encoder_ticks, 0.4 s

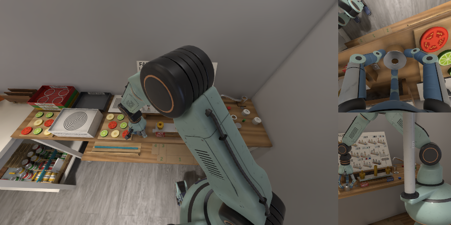R joints -41 38 102 -7 36 14, 366 335 34, -1 0 -100, 85 53 -1, 46, tips 0 -31 146, 28 16 146, -26 15 146. Torso joints 289. Base. Camera 43 202 689, 56 -7 -82, -12 -99 0
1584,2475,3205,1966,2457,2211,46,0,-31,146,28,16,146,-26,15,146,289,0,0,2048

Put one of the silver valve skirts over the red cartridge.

1586,2455,3208,1969,2474,2206,31,0,-18,141,12,7,140,-11,6,140,289,0,0,2048
